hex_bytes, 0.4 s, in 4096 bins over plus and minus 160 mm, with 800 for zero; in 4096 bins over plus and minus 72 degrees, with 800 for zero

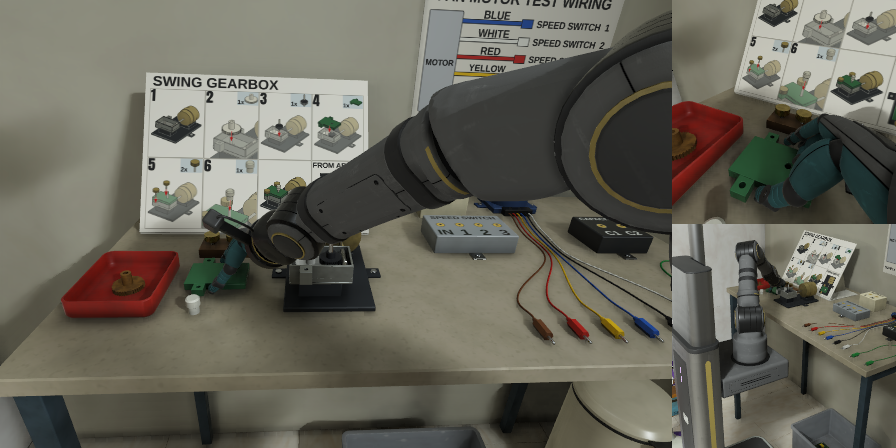R -159 315 484, -62 79 0, -5 -4 100, 38, tips 13 9 105, 13 83 106, 5 36 62. Base. Camera 1179, 2 42 91, 100 -4 0

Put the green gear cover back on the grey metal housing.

80080080080080080096D80081B8007FF7C380E800800800800800800
